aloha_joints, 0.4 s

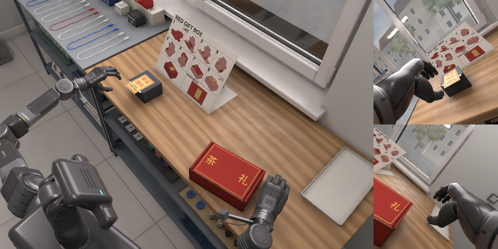R joints 58 84 -54 134 19 -44 72, 499 -289 202, 61 9 -78, 78 11 62, 52, tips 15 14 124, 21 80 126, 4 81 125, -13 81 121, -28 83 109. L joints 42 74 -37 78 137 -20 -61, 607 502 141, 63 -17 -76, -73 19 -66, 48, tips 15 -15 124, 21 -78 125, 4 -78 125, -12 -78 122, -28 -81 109. Torso joints 230. Base. Camera -23 -358 1115, 50 37 -78, 59 -81 -1
[0.737, 1.300, -0.645, 1.356, 2.393, -0.349, -1.068, 0.49, 0.015, -0.015, 0.124, 0.021, -0.078, 0.125, 0.004, -0.078, 0.125, -0.012, -0.078, 0.122, -0.028, -0.081, 0.109, 1.011, 1.464, -0.943, 2.340, 0.337, -0.761, 1.256, 0.54, 0.015, 0.014, 0.124, 0.021, 0.080, 0.126, 0.004, 0.081, 0.125, -0.013, 0.081, 0.121, -0.028, 0.083, 0.109, 0.230, 0.000, 0.000, 0.000]

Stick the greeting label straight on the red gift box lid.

[0.419, 1.094, -0.226, 1.335, 2.588, -0.370, -1.486, 0.44, 0.015, -0.020, 0.124, 0.021, -0.075, 0.125, 0.004, -0.075, 0.125, -0.012, -0.076, 0.122, -0.028, -0.079, 0.109, 1.011, 1.464, -0.942, 2.340, 0.337, -0.760, 1.256, 0.54, 0.015, 0.013, 0.124, 0.021, 0.080, 0.126, 0.004, 0.081, 0.125, -0.013, 0.081, 0.121, -0.028, 0.083, 0.109, 0.230, 0.000, 0.000, 0.000]
